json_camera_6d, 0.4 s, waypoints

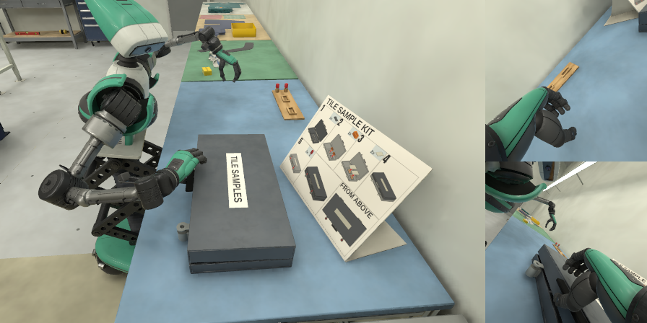R -160 24 877, 23 27 93, 27 -94 21, 50, tips 16 13 124, 21 78 126, 4 78 125, -12 78 122, -27 80 109. L -65 -403 1390, 0 81 58, -98 -11 15, 35, tips 15 -22 124, 21 -72 125, 4 -71 125, -12 -72 121, -28 -74 109. Base. Camera 627, 0 -81 -58
{"right": {"position": [-0.160, 0.024, 0.877], "rotation": [-0.935, -0.206, 0.288, 0.271, -0.940, 0.209], "gripper": 0.050, "thumb": [0.016, 0.013, 0.124], "index": [0.021, 0.078, 0.126], "middle": [0.004, 0.078, 0.125], "ring": [-0.012, 0.078, 0.122], "little": [-0.027, 0.080, 0.109]}, "left": {"position": [-0.065, -0.403, 1.390], "rotation": [-0.184, 0.572, -0.800, -0.983, -0.109, 0.148], "gripper": 0.035, "thumb": [0.015, -0.022, 0.124], "index": [0.021, -0.072, 0.125], "middle": [0.004, -0.071, 0.125], "ring": [-0.012, -0.072, 0.121], "little": [-0.028, -0.074, 0.109]}, "base": [0.000, 0.000, 0.000]}

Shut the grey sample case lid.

{"right": {"position": [-0.160, 0.044, 0.890], "rotation": [-0.935, -0.204, 0.289, 0.270, -0.939, 0.212], "gripper": 0.050, "thumb": [0.011, 0.014, 0.124], "index": [0.021, 0.080, 0.126], "middle": [0.004, 0.081, 0.125], "ring": [-0.013, 0.081, 0.122], "little": [-0.028, 0.083, 0.109]}, "left": {"position": [-0.064, -0.403, 1.391], "rotation": [-0.182, 0.572, -0.800, -0.983, -0.108, 0.147], "gripper": 0.035, "thumb": [0.015, -0.022, 0.124], "index": [0.021, -0.072, 0.125], "middle": [0.004, -0.072, 0.125], "ring": [-0.012, -0.072, 0.121], "little": [-0.028, -0.074, 0.109]}, "base": [0.000, 0.000, 0.000]}
